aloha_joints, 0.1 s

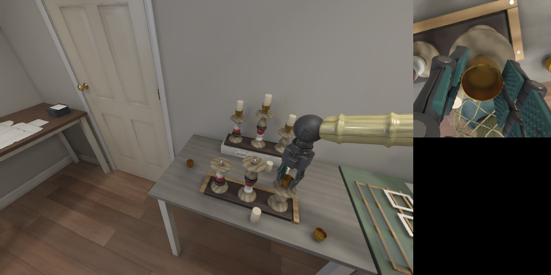R joints 126 45 52 120 -74 -69 -79, 634 -187 188, 0 0 -100, -61 -79 0, 40. Torso joints 609. Base. Camera 136 19 694, 79 19 -58, 23 -97 0
[2.193, 0.793, 0.900, 2.091, -1.287, -1.203, -1.385, 0.36, 0.609, 0.000, 0.000, 0.000]

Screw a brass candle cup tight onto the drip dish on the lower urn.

[2.225, 0.772, 0.854, 2.092, -1.268, -1.170, -0.940, 0.01, 0.609, 0.000, 0.000, 0.000]
